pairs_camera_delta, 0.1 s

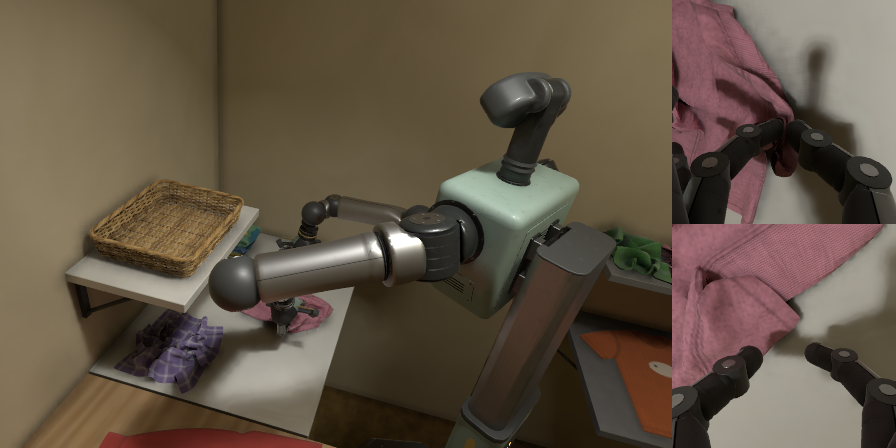R -138 165 1523, -29 85 44, -44 -52 73, 30, tips 0 -25 145, 23 103 129, 0 23 146, -23 99 133. L -144 294 1319, -3 59 81, -29 77 -57, 0, tips 0 10 145, 23 -79 145, 0 -7 148, -23 -83 144. Base. Camera 1833, 13 -84 -53

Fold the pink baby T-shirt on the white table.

R: position x=-3 y=+5 z=+2 rotation rx=+0.1 ry=+0.2 rz=-0.3 grip=+7 thumb thumb_x=+0 thumb_y=-4 thumb_z=+0 index index_x=+0 index_y=+1 index_z=-1 middle middle_x=+0 middle_y=+4 middle_z=+0 ring ring_x=+0 ring_y=+4 ring_z=-4 | L: position x=+0 y=+0 z=+0 thumb thumb_x=+0 thumb_y=-31 thumb_z=-18 index index_x=+0 index_y=+0 index_z=+0 middle middle_x=+0 middle_y=+45 middle_z=-34 ring ring_x=+0 ring_y=-5 ring_z=-4 | base forward=+0 left=+0 turn_left=+0.0
